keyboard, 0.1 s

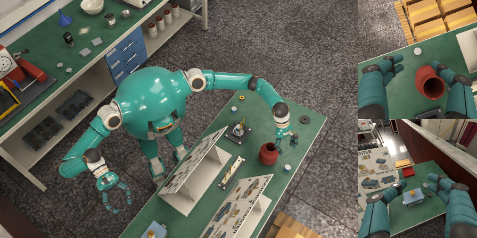R -324 1194 417, 52 44 -74, -82 -1 -58, 42, tips 0 -30 145, 12 30 147, -12 29 146. L 425 1371 746, 23 90 -36, -86 1 -51, 57, tips 0 38 145, 12 -36 146, -12 -37 147. Base. Camera 1531, -7 82 57, 100 8 0

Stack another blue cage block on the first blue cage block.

R> x1 L> d5 f12 s4 i3 j2
